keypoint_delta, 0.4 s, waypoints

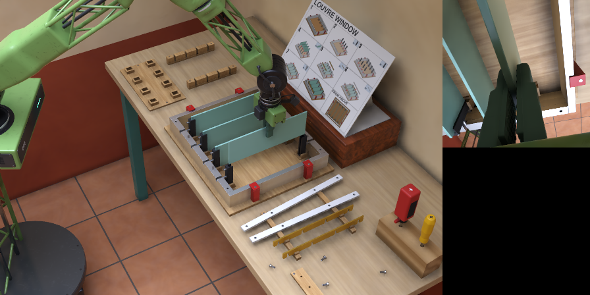R 137 1341 1465, 0 100 0, 49 0 -87, 5. Base. Camera 1493, 0 69 73, 100 1 0

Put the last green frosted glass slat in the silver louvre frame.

R499514499502500496498500504 B500500500
